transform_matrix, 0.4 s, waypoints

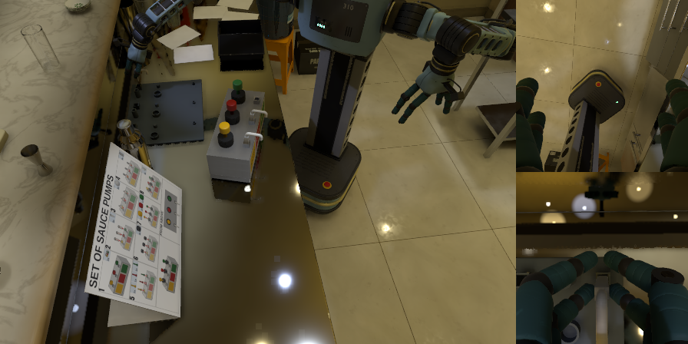R 498 -692 96, 29 -37 -88, -79 -61 0, 4, tips 18 -11 131, 19 9 130, -19 14 131, -19 -14 131. L 422 378 338, -1 0 -100, 73 -69 0, 112, tips 19 66 131, 19 -66 131, -19 -66 131, -19 66 131. Base. Camera 1259 367 1000, -52 -31 -80, -51 86 0
right matrix: 0.543 -0.789 0.287 0.498 -0.698 -0.615 -0.368 -0.692 0.467 0.000 -0.884 0.096; gripper: 0.004; thumb: 0.018 -0.011 0.131; index: 0.019 0.009 0.130; middle: -0.019 0.014 0.131; ring: -0.019 -0.014 0.131
left matrix: 0.688 0.725 -0.005 0.422 0.725 -0.688 -0.001 0.378 -0.004 -0.003 -1.000 0.338; gripper: 0.112; thumb: 0.019 0.066 0.131; index: 0.019 -0.066 0.131; middle: -0.019 -0.066 0.131; ring: -0.019 0.066 0.131
base: 0.000 0.000 0.000

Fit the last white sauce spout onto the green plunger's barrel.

right matrix: 0.540 -0.791 0.286 0.495 -0.702 -0.611 -0.366 -0.674 0.464 -0.003 -0.886 0.174; gripper: 0.007; thumb: 0.018 -0.012 0.131; index: 0.019 0.012 0.131; middle: -0.019 0.012 0.131; ring: -0.019 -0.011 0.131
left matrix: 0.688 0.726 -0.006 0.422 0.726 -0.688 -0.002 0.378 -0.005 -0.003 -1.000 0.338
